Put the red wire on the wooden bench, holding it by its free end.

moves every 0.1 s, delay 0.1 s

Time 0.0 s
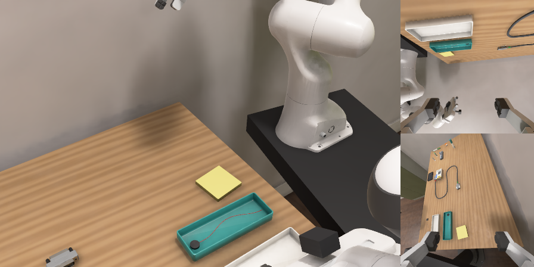C540 R485597464448566446459536584080e601586565 L532635342451555567416490447080e654544331

hold
L499502505497502502500
L498506512493504506500
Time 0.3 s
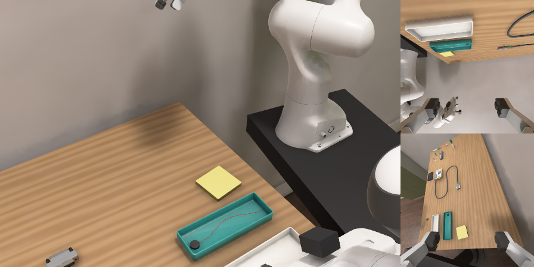C540 R485597464448566446459536584080e601586565 L532636342451556567416489448080e654544331

L497510521486506509500
L496513527478508511500
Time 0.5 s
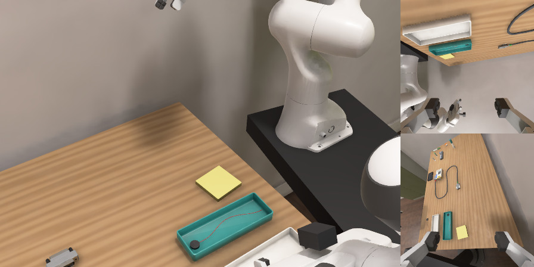C540 R485597464448566446459536584080e601586565 L532637345450557565414481452080e653544331

L496514530472508511500
L496515529468508510488
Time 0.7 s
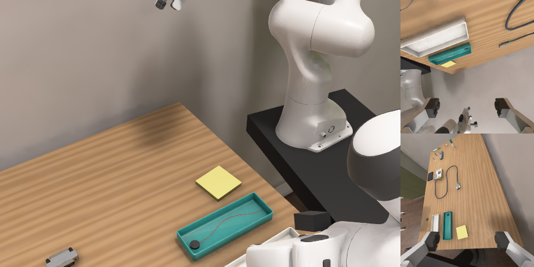C540 R485597464448566446459536584080e601586565 L531640351449564557414465463080e652544333

L497515529466509508500
L497515531466510507481
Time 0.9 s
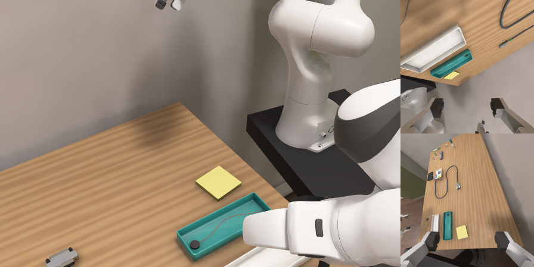C540 R485597464448566446459536584080e601586565 L530643357447573544415452478068e650544335

L498515535469513507500
L498517539473518506500
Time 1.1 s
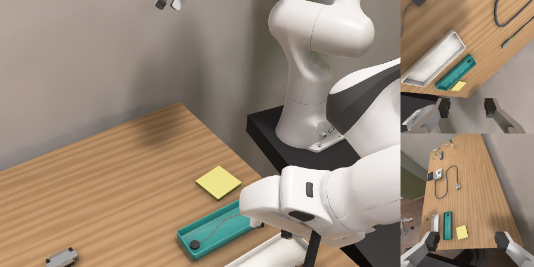C540 R485597464448566446459536584080e601586565 L530646364447579529417445499049e645544338

L498518541478521504479
L499518538484521501500
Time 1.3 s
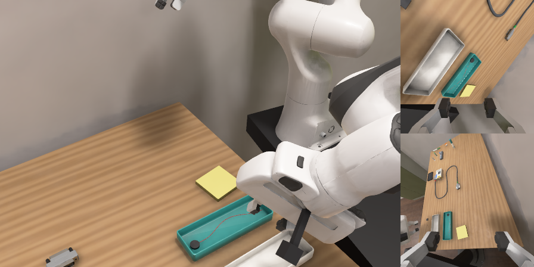C540 R485597464448566446459536584080e601586565 L529650373448582522420444522039e640544341

L500516536488521497485e483503508
L500514532491519495500e484503504
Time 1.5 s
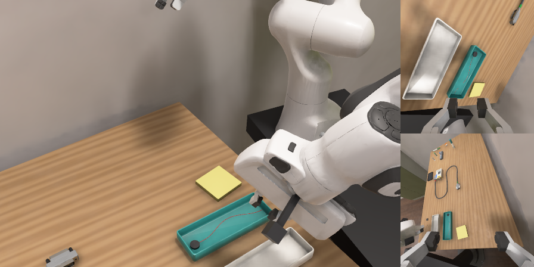C540 R485597464448566446459536584080e601586565 L530654380452585520425448540018e635545343

L500513527492516494500e482502497
L501513521493514493500
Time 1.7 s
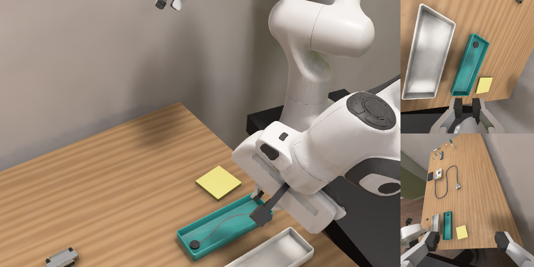C540 R485597464448566446459536584080e601586565 L530657387458589520429455554014e632546344

L501512519493513493500
L501514521492516492500e465506475
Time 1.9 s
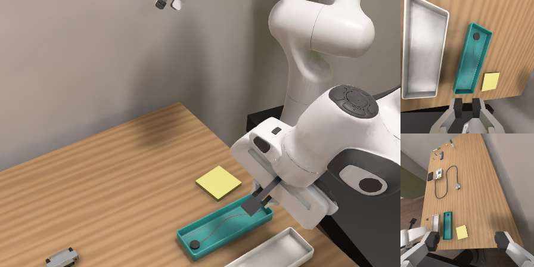C540 R485597464448566446459536584080e601586565 L530660391465592518433462563014e628546343

L502523525489522489500e453513476
L503531528486525486500
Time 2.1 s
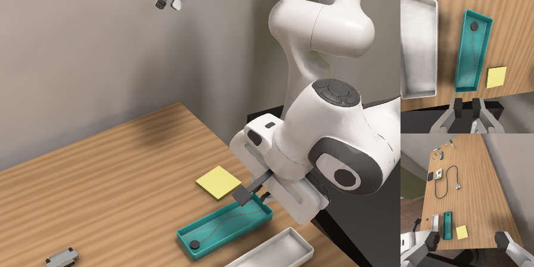C540 R485597464448566446459536584080e601586565 L531663396473595515440471574014e621547337

L502534522487523485500
L503531516490517487500
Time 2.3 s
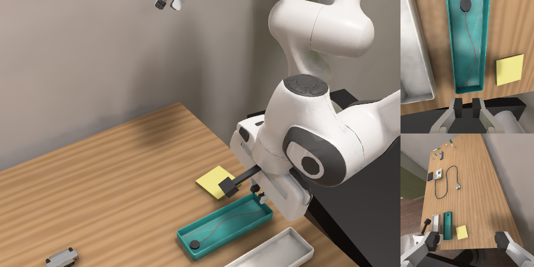C540 R485597464448566446459536584080e601586565 L531670402487599508453487587014e609552333

L502525508494508490500
L501517503496502495500
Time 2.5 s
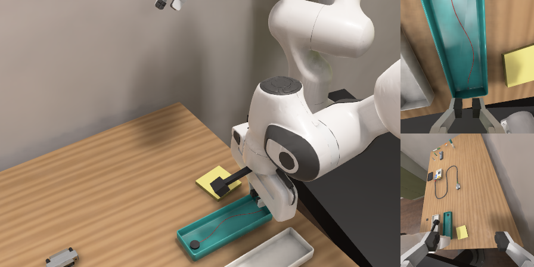C540 R485597464448566446459536584080e601586564 L532677405497600502462497592014e599558332

L500508500499500498500
hold
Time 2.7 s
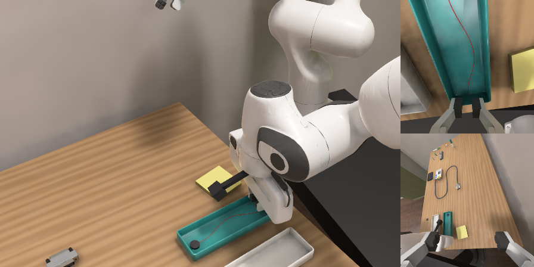C540 R485597464448566446459536584080e601586565 L532680405500600499463501593014e595561333

L500499500
hold
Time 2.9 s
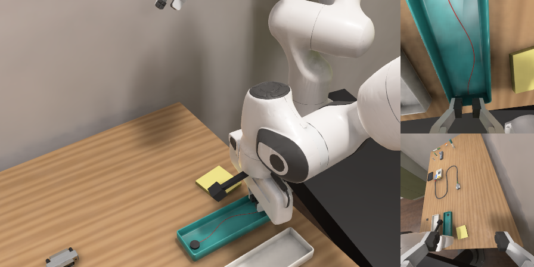C540 R485597464448566446459536584080e601586565 L532680405501600500463500593014e594561333

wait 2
L499502500
L499504501
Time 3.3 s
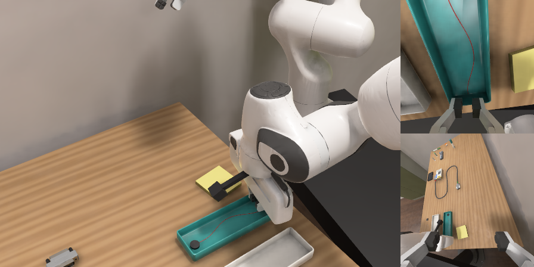C540 R485597464448566446459536584080e601586565 L532680406500600500462500593014e594561333

L500505501
L500505501
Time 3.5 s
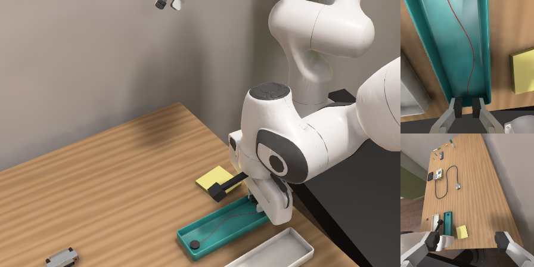C540 R485597464448566446459536584080e601586565 L532681406500600500462500593014e594561333

L500506500
L500506500
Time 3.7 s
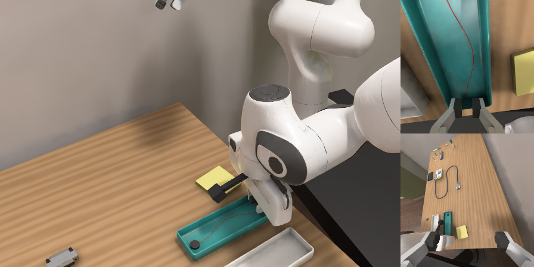C540 R485597464448566446459536584080e601586565 L532682406500600500462500593014e593562333

L500506500
L500506500
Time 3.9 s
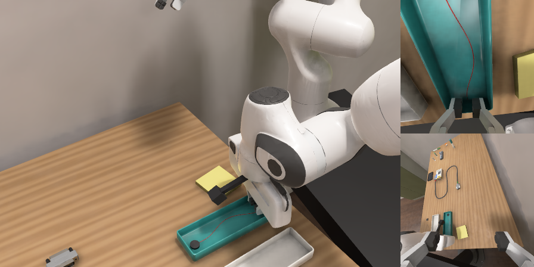C540 R485597464448566446459536584080e601586565 L532684406500600500462500593014e592563333

L500505500
L500505500
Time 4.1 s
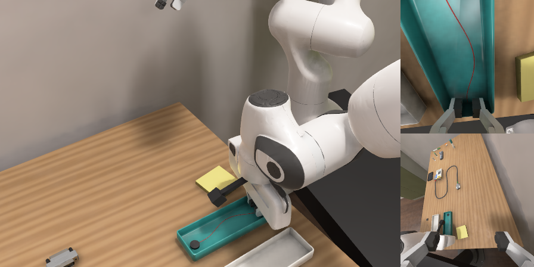C540 R485597464448566446459536584080e601586565 L532685406500600500462500593014e591563333

L500505500
L500504500
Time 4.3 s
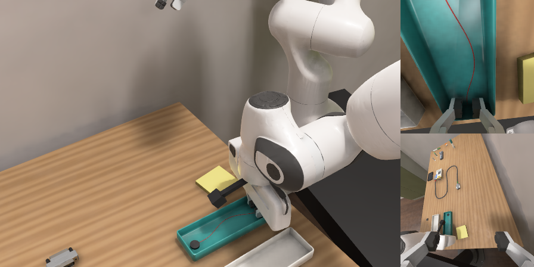C540 R485597464448566446459536584080e601586565 L532686406500600500462500593014e591564333

L500502500
L500502500
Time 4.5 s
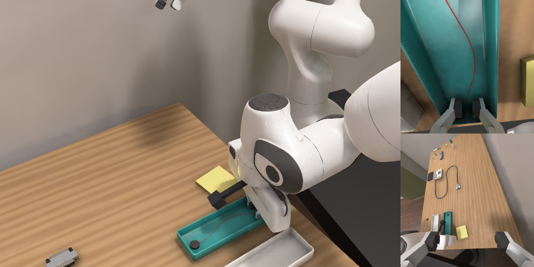C540 R485597464448566446459536584080e601586565 L532687406500600500462500593014e590564334

L500502500
L500502500
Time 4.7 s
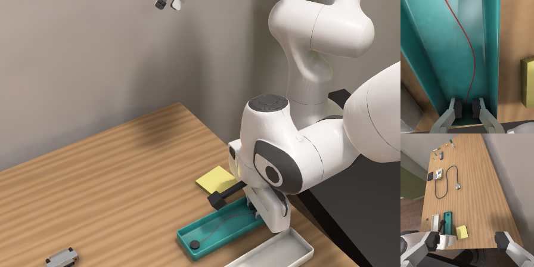C540 R485597464448566446459536584080e601586565 L532687406500600500462500593014e590565334

hold
L500500500
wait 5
L500500500500500500486
hold
hold
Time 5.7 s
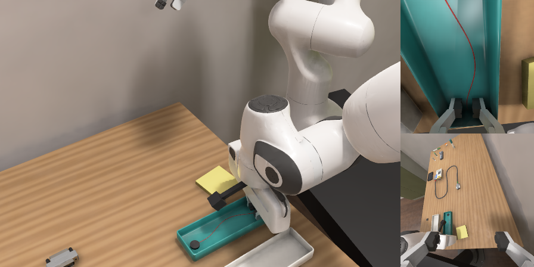C540 R485597464448566446459536584080e601586565 L532688406500600500462500593014e590565334

hold
hold
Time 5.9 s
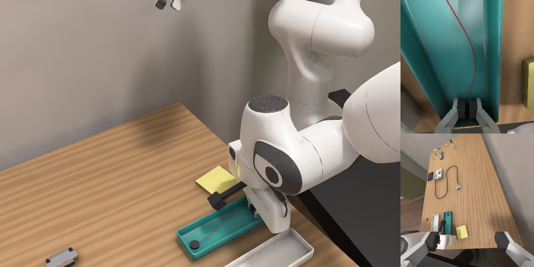C540 R485597464448566446459536584080e601586565 L532688406500600500462500593000e590565334

L500497500
L500493500
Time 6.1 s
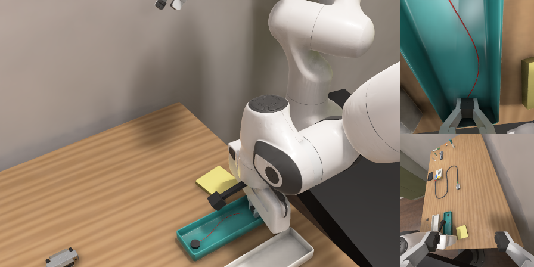C540 R485597464448566446459536584080e601586565 L532688406500600500462500593000e590565334

L498485499499500502500
L496477497499500504500
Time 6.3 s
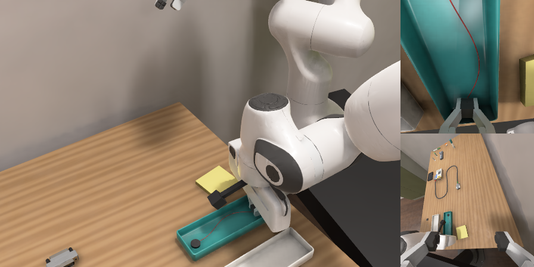C540 R485597464448566446459536584080e601586565 L532686406500600500462500593000e591564334

L492468495498500508500
L488462493496501512500
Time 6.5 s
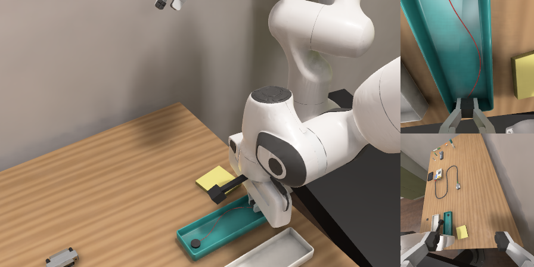C540 R485597464448566446459536584080e601586565 L531681405497600499462499593000e594561334

L482459489495500515500
L475460485494500516500
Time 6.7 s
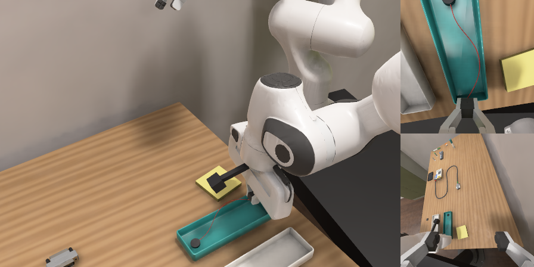C540 R485597464448566446459537584080e601586565 L529673404488599497463499593000e601556335

L472463483494500517500
L472464484494500518500
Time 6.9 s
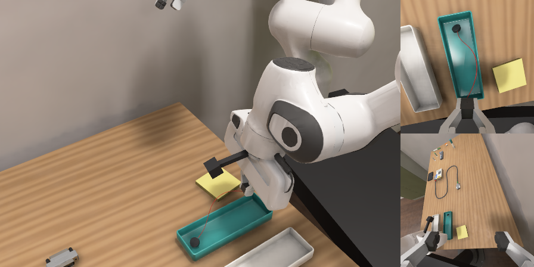C540 R485597464448566446459537584080e601586565 L523664400476597493463498593000e608553337

L477465486495500516500
L483466490496500514500
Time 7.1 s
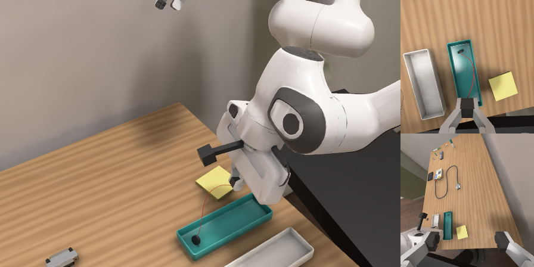C540 R485597464448566446459536584080e601586565 L517656397463592489463497593000e613550338

L490470494496500512500
L496475497497500509500
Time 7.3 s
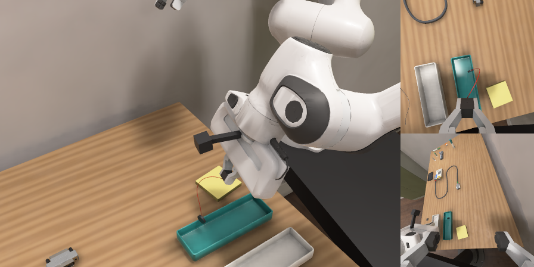C540 R485597464448566446459536584080e601586565 L513649394454588486464496593000e617549339

L498485498498500505500
hold
